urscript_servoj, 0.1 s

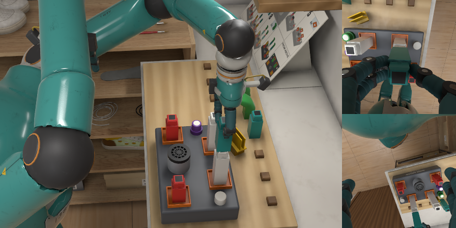R joints 153 37 -58 95 139 -106 18, 216 44 400, 0 0 -100, 0 100 0, 126, tips 0 -75 146, 12 74 147, -12 74 147. L joints 131 55 -80 82 -65 102 -19, 509 112 269, 0 0 -100, 21 -98 0, 26, tips 0 22 145, 12 -21 146, -12 -21 146. Torso joints 430. Base. Camera 495 -622 1030, -10 70 -71, 99 14 0
servoj([2.6767, 0.6452, -1.0200, 1.6516, 2.4312, -1.8504, 0.3100]) # right
rq_move(0) # right
set_thumb([0.000, -0.075, 0.146]) # right
set_index([0.012, 0.074, 0.147]) # right
set_middle([-0.012, 0.074, 0.147]) # right
servoj([2.2949, 0.9523, -1.3985, 1.4331, -1.1370, 1.7745, -0.3373]) # left
rq_move(202) # left
set_thumb([0.000, 0.022, 0.145]) # left
set_index([0.012, -0.021, 0.146]) # left
set_middle([-0.012, -0.021, 0.146]) # left
set_torso([0.430])
set_base([0.000, 0.000, 0.0000])

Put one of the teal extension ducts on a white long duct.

servoj([2.2860, 0.9544, -1.3999, 1.4413, -1.1428, 1.7645, -0.3360]) # left
rq_move(232) # left
set_thumb([0.000, 0.001, 0.137]) # left
set_index([0.012, -0.005, 0.141]) # left
set_middle([-0.012, -0.006, 0.141]) # left
